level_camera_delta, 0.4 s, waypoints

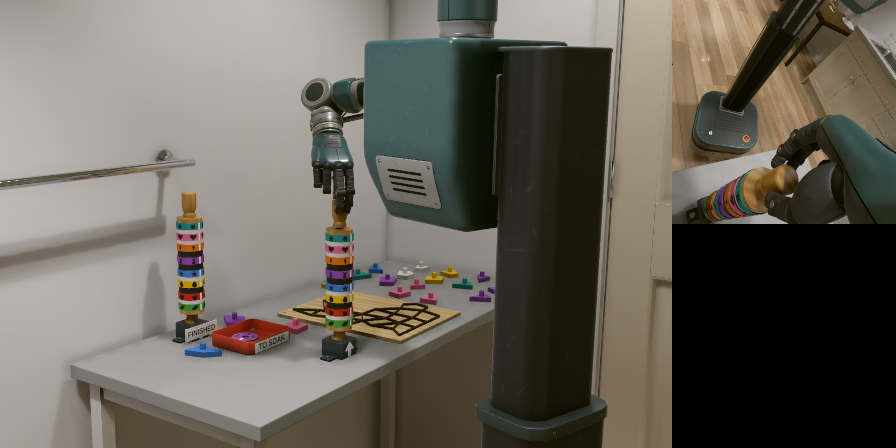R 10 258 1596, 1 100 0, 17 0 -99, 23, tips 15 28 124, 24 65 125, 6 67 125, -10 40 62, -21 39 56. Base. Camera 557, 0 18 98, 100 0 0

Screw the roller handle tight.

R500502499501610500485t501515496i499492498m500492497r500500496l500500497 B500500500
